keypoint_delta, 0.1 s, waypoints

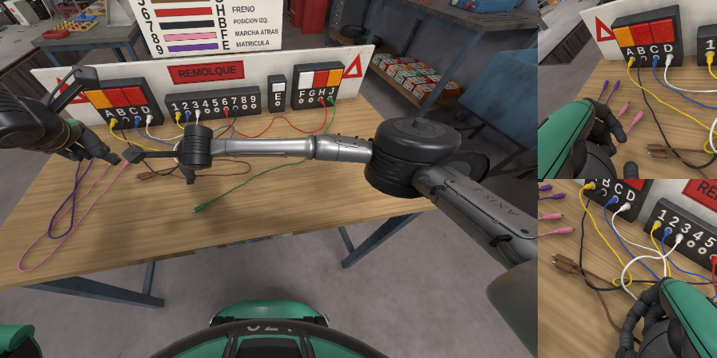R -220 415 328, -24 97 -8, -33 -1 94, 0, tips 18 39 107, 19 51 109, 6 45 63, -10 42 57, -22 42 51. L -355 313 309, 16 97 19, 77 0 -64, 13, tips 17 -27 107, 17 -66 108, 6 -44 74, -10 -40 66, -21 -39 60. Base. Head 0 46. Camera 452, 0 79 61, 100 0 0

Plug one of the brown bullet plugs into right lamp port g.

R506478447503500496500500504t503523483i505479482m500500500r499500500l501499501 L501500499502499499494499504t500501500i500500500m500500500r500499500l501500499 E502498
